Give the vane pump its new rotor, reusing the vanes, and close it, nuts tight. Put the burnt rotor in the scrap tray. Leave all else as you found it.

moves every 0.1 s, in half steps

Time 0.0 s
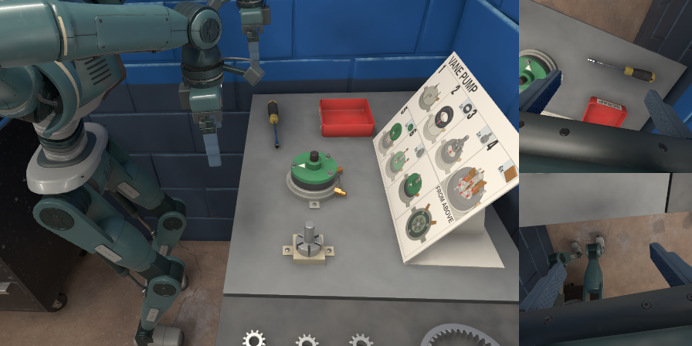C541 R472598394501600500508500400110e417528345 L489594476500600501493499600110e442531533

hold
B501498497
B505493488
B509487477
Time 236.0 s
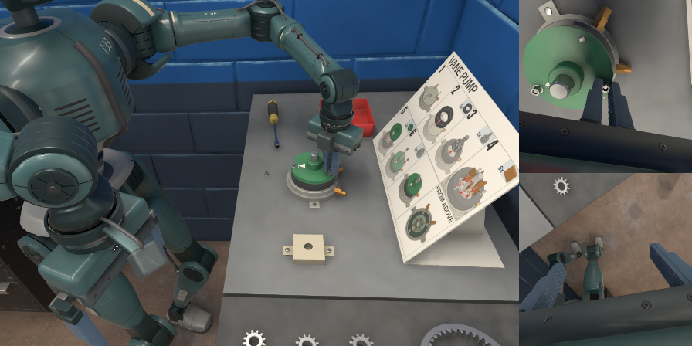C541 R453598315501600500463500407110e382528295 L532640418500600499568500426009e498572484

L501508502501616497500e500500500
L501508502499616498500e500506500
L501508502500616500500e500504500
L501508502500616500500e500500500
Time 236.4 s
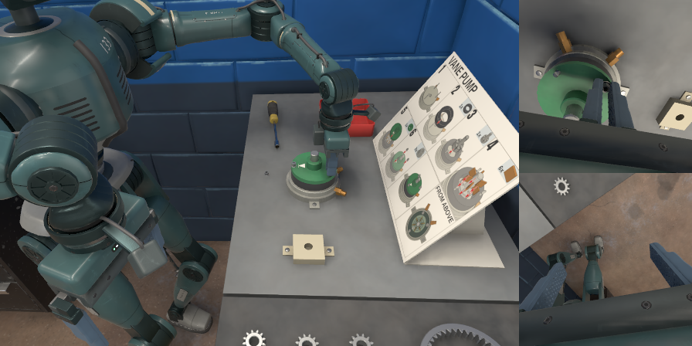C541 R453598316501600499463500407110e382527295 L532640418500600500486500401009e498572484

L501508502501616497500
L501508502501608497500
L501508502500566500500
L501508502500524500500
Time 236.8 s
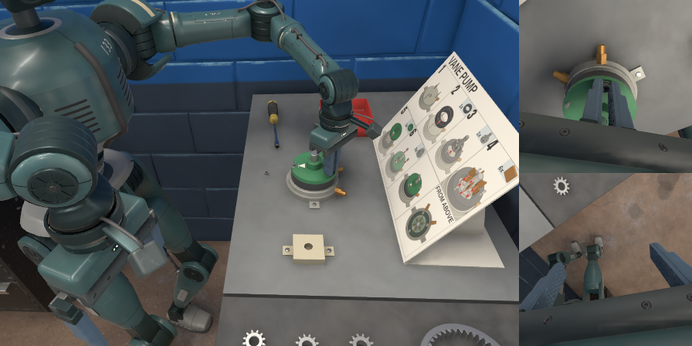C541 R453598316501600500463500407110e382528295 L532640418500600500425500434009e498573484

hold
hold
L501508502501500502510
L501508502501500502508
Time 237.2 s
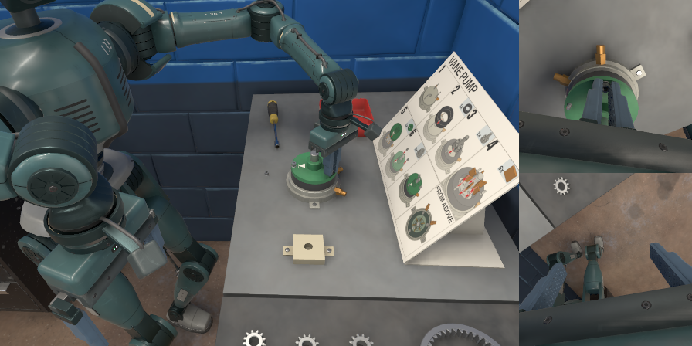C541 R453598315501600500463500407110e382528295 L532641418500600500423500436013e498573484

L500504500500500500500
L500502500
L500500500500492500500
L500500500500452500500
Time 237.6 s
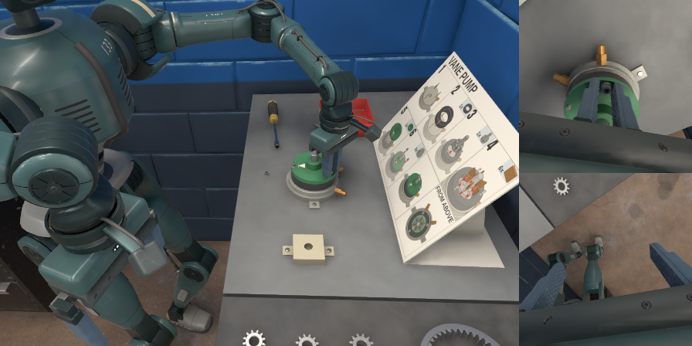C541 R453598315501600500463500407110e382528295 L532641418500600500425500434017e498573484

L500500500500408500500e500496500
L500500500501390502500
L500500500501386502500
Re501502502 L500500500500386500500e501496502
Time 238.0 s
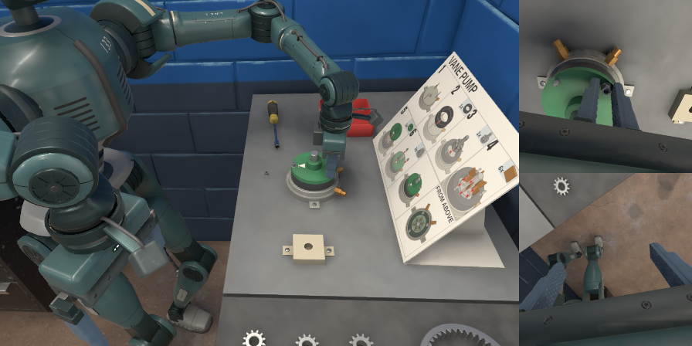C541 R453598315501600500463500407110e382527295 L532641418500600500492500400017e498573483

L500498500500386500500
L500498500501386502500
L500500500501386502500e500496500
L500502500500386500500
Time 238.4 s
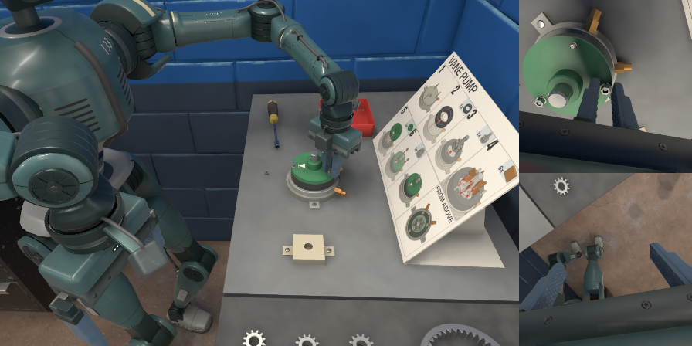C541 R453598315501600500463500407110e382528295 L532641418500600500571500430017e498573483

L500500500500386500500
L500500500498384501500e502496499
L500500500501384502500
L500498500501386502500
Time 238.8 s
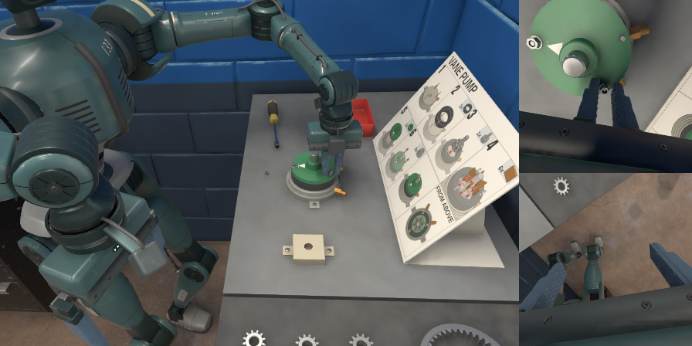C541 R453598315501600500463500407110e382528296 L532641418500600500599500510017e498572484

L500500500501386502500
L500502500500386500500e500498500
L500500500500386500500
L500500500498388501500
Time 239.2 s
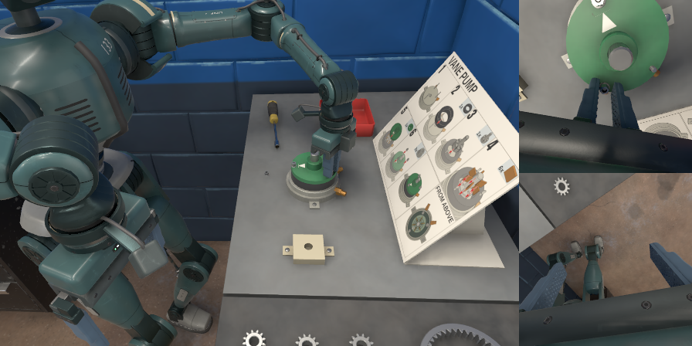C541 R453598316501600500463500407110e382527296 L532641418500600500556499583017e498572483

L500502500499386503500e500500500
L500500500501386502500
L500498500501386502500
L500500500500386500500e501496502
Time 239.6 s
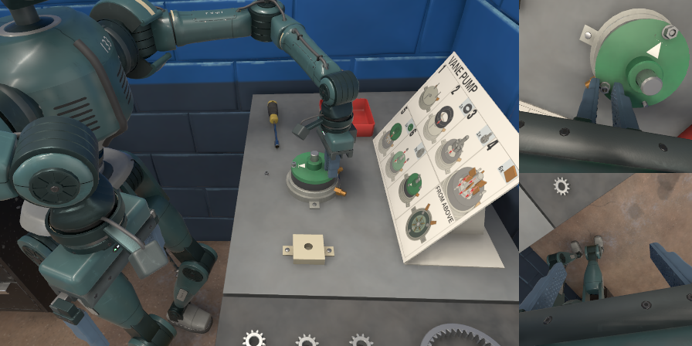C541 R453598315501600500463500407110e382527295 L532641418500600500474500596017e498573483

L501500502500384500500
L500498500500386500500
L500500500499394503483
L500502500499434503500
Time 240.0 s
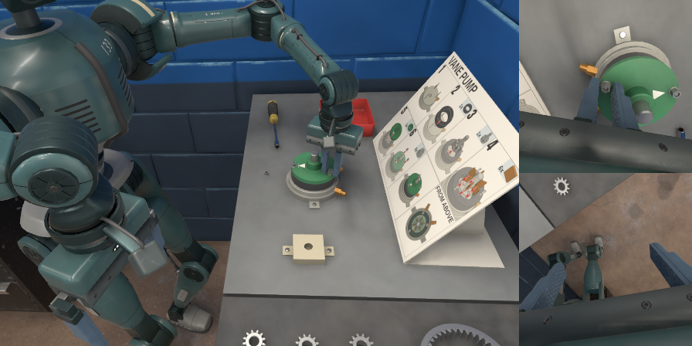C541 R453598315501600500463500407110e382528296 L532641418500600500410500544016e498573484

L500500500500478500500
hold
L500500500500508500500e501492497
L500500500500548500500e501490497
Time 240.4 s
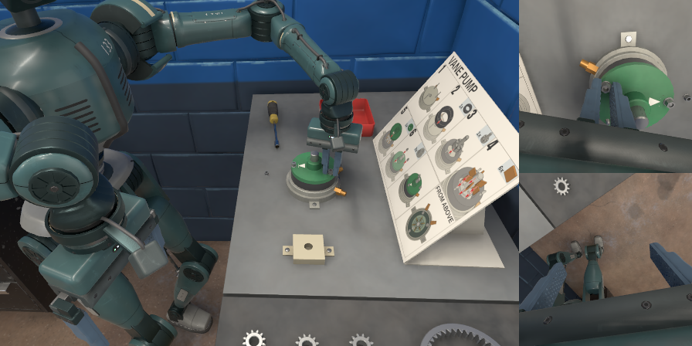C541 R453598316501600500463500407110e382528296 L532641419500600500407500536013e498572484

L500500500499592498500
L500500500499610498500
L500500500499614498500
L498500501500614500500e500498500
